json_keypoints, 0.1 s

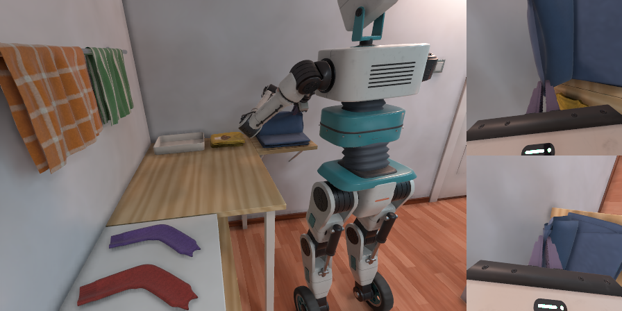R 619 -15 950, 75 -8 -65, -65 7 -76, 8. L 639 182 951, 75 -8 -65, -65 7 -76, 7. Base. Camera -742 685 1322, 90 -19 -40, -24 -97 -6
{"right": {"points": [528.7, -4.5, 1028.2, 628.2, -15.6, 960.5, 609.9, -13.6, 939.2]}, "left": {"points": [548.9, 191.1, 1028.8, 630.5, 182.6, 940.1, 648.2, 180.6, 960.9]}, "base": [0.0, 0.0, 0.000]}

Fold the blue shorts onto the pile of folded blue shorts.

{"right": {"points": [512.0, -2.8, 1010.5, 611.8, -14.2, 943.6, 595.5, -12.4, 923.8]}, "left": {"points": [532.5, 192.8, 1012.4, 615.9, 183.9, 925.7, 632.1, 182.1, 945.1]}, "base": [0.2, 0.0, 0.000]}
